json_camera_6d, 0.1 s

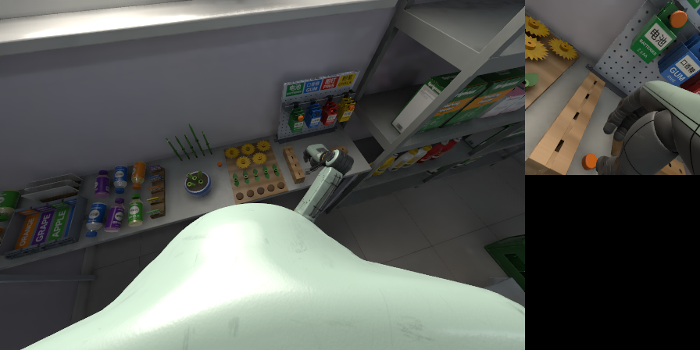R 232 -53 858, 5 42 91, -17 -89 42, 33, tips 19 30 148, 30 82 150, 8 82 150, -13 48 80. Base. Camera 1607, 0 -50 -87
{"arm": {"position": [0.232, -0.053, 0.858], "rotation": [-0.984, 0.177, -0.032, -0.174, -0.890, 0.422], "gripper": 0.033, "thumb": [0.019, 0.030, 0.148], "index": [0.030, 0.082, 0.150], "middle": [0.008, 0.082, 0.150], "ring": [-0.013, 0.048, 0.080]}, "base": [0.000, 0.000, 0.000]}

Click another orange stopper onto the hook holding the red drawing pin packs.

{"arm": {"position": [0.235, -0.044, 0.863], "rotation": [-0.994, 0.101, -0.047, -0.110, -0.862, 0.495], "gripper": 0.033, "thumb": [0.019, 0.029, 0.148], "index": [0.030, 0.082, 0.150], "middle": [0.008, 0.081, 0.149], "ring": [-0.013, 0.048, 0.080]}, "base": [0.000, 0.000, 0.000]}
